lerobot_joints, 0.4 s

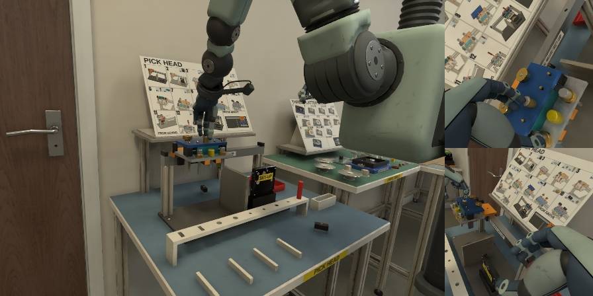R joints 140 73 63 129 45 -28 -32, 377 -149 398, -29 50 -82, 87 50 -1, 35, tips 12 15 104, 20 63 105, 5 64 105, -9 34 55. L joints 168 22 -14 139 -4 6 -38, 407 260 293, -1 1 -100, -96 26 1, 48, tips 13 -9 104, 20 -70 105, 5 -69 105, -8 -34 55. Torso joints 780. Base. Camera -170 629 401, 79 -58 -21, -58 -81 5
{"right_j1.pos": 140.5, "right_j2.pos": 73.1, "right_j3.pos": 63.3, "right_j4.pos": 129.0, "right_j5.pos": 44.7, "right_j6.pos": -28.0, "right_j7.pos": -31.6, "right_grip.pos": 44, "right_thumb_x.pos": 12.4, "right_thumb_y.pos": 15.5, "right_thumb_z.pos": 104.2, "right_index_x.pos": 19.6, "right_index_y.pos": 63.1, "right_index_z.pos": 105.2, "right_middle_x.pos": 5.4, "right_middle_y.pos": 63.9, "right_middle_z.pos": 104.9, "right_ring_x.pos": -8.6, "right_ring_y.pos": 34.1, "right_ring_z.pos": 55.1, "left_j1.pos": 168.4, "left_j2.pos": 22.0, "left_j3.pos": -13.6, "left_j4.pos": 138.7, "left_j5.pos": -3.5, "left_j6.pos": 5.8, "left_j7.pos": -38.3, "left_grip.pos": 59, "left_thumb_x.pos": 12.7, "left_thumb_y.pos": -9.2, "left_thumb_z.pos": 104.2, "left_index_x.pos": 20.0, "left_index_y.pos": -69.9, "left_index_z.pos": 105.2, "left_middle_x.pos": 4.9, "left_middle_y.pos": -69.5, "left_middle_z.pos": 105.2, "left_ring_x.pos": -8.5, "left_ring_y.pos": -34.0, "left_ring_z.pos": 55.2, "t1.pos": 780.5, "forward.pos": 0.0, "left.pos": 0.0, "turn_left.pos": 0.0}

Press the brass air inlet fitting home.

{"right_j1.pos": 140.1, "right_j2.pos": 72.2, "right_j3.pos": 63.3, "right_j4.pos": 128.4, "right_j5.pos": 44.3, "right_j6.pos": -28.0, "right_j7.pos": -31.4, "right_grip.pos": 44, "right_thumb_x.pos": 12.5, "right_thumb_y.pos": 15.4, "right_thumb_z.pos": 104.2, "right_index_x.pos": 19.6, "right_index_y.pos": 63.2, "right_index_z.pos": 105.1, "right_middle_x.pos": 5.4, "right_middle_y.pos": 64.3, "right_middle_z.pos": 104.9, "right_ring_x.pos": -8.6, "right_ring_y.pos": 34.2, "right_ring_z.pos": 54.4, "left_j1.pos": 164.3, "left_j2.pos": 21.4, "left_j3.pos": -13.1, "left_j4.pos": 136.7, "left_j5.pos": -2.4, "left_j6.pos": 4.5, "left_j7.pos": -37.9, "left_grip.pos": 60, "left_thumb_x.pos": 12.6, "left_thumb_y.pos": -9.5, "left_thumb_z.pos": 104.9, "left_index_x.pos": 20.0, "left_index_y.pos": -69.6, "left_index_z.pos": 105.6, "left_middle_x.pos": 4.9, "left_middle_y.pos": -69.6, "left_middle_z.pos": 105.2, "left_ring_x.pos": -8.5, "left_ring_y.pos": -34.0, "left_ring_z.pos": 54.6, "t1.pos": 779.5, "forward.pos": 0.0, "left.pos": 0.1, "turn_left.pos": 0.0}
